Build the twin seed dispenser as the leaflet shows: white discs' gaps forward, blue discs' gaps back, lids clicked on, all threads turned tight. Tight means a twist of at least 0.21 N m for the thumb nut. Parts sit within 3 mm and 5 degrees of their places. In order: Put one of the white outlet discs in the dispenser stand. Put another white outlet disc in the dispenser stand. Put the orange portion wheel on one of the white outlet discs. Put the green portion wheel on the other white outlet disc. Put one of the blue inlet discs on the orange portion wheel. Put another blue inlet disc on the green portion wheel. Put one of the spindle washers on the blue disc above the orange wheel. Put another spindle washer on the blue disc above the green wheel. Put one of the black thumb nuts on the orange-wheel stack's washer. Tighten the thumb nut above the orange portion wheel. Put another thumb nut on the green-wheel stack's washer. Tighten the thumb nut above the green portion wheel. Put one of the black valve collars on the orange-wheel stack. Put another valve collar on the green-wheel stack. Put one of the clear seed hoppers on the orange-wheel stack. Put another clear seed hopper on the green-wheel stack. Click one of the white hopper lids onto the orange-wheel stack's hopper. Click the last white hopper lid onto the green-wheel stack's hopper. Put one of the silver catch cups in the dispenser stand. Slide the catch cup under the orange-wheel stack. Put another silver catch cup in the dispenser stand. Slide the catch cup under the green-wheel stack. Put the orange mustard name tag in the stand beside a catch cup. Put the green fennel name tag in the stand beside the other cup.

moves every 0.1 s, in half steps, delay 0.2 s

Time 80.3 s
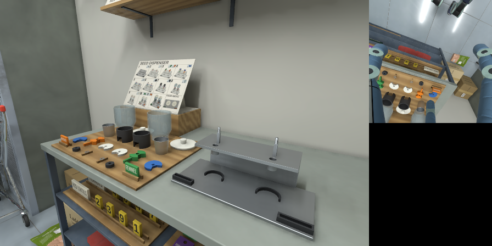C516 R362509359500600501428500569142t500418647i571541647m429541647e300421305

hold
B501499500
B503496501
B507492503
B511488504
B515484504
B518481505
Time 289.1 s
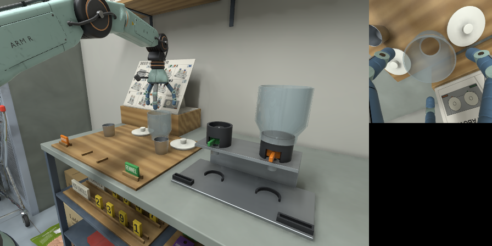C516 R469536457500600500509500600124t500430647i560535647m439535647e437469377

hold
R501508498499498502500
R500526497
R500542497
R498546499
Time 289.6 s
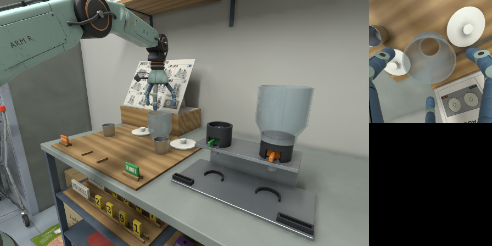C516 R469537457500600500509500600124t500430647i560535647m439535647e437470377

R500546500
R500544500
R500532500
R500516500
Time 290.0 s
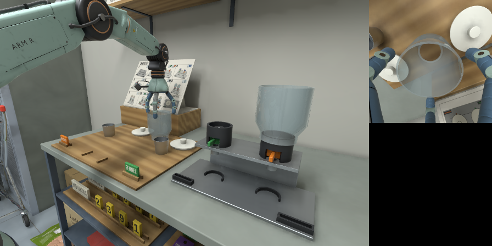C516 R469547457500600500508500600124t500430647i560535647m439535647e437471378

hold
hold
Rt500506500i496498500m504498500
hold
Ri496497500m504498500
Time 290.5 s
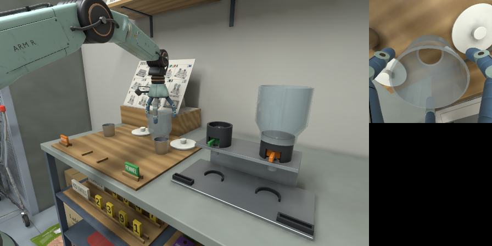C516 R469551457500600500508500600124t500430647i560535647m439535647e437472378

Ri496497500m504498500
Rt500501500i495497500m504498500
Rt500502500i495498500m504498500
Rt500503500i495498500m504498500
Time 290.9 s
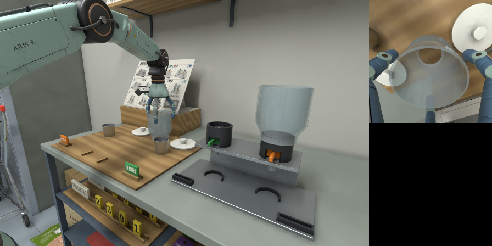C516 R469551457500600500508500600113t500435647i556532646m444532647e437472378

Rt500503500i495497500m504498500
Rt500499500i499499500m501500500
Rt500505501i492495501m508495501
Rt500512500i484491500m516491500
Rt500518500i477487499m522487499
Ri478488498
Rt500516500i478487498
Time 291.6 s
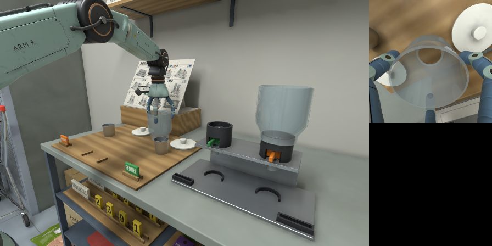C516 R469551457500600500508500600103t500439647i550529647m448530647e437472378

R500498500i479487498m522488498
R501476498
R505446494
R517420475
R530408455
R542412436
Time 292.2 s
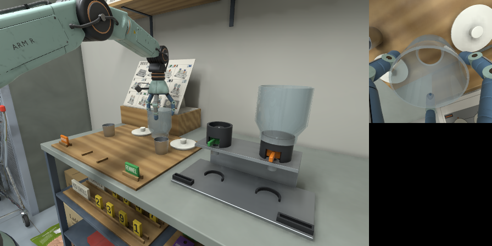C516 R469545457500600500508500600103t500439647i550529647m449529647e437470377

R549420424
R555434416
R559442412
R560448410
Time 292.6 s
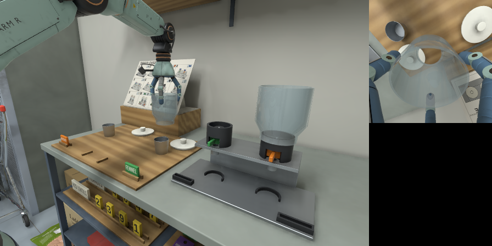C516 R478527444500600501508499600103t500439647i550529647m449529647e439457367

R560452410
R563454407
R564458405
R564464405
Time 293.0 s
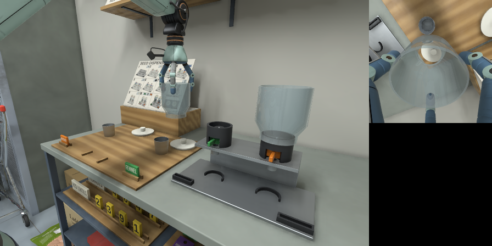C516 R491515424500600501508499600103t500439647i550529647m449529647e441446354

R565468404
R565476404
R566484402
R565492401
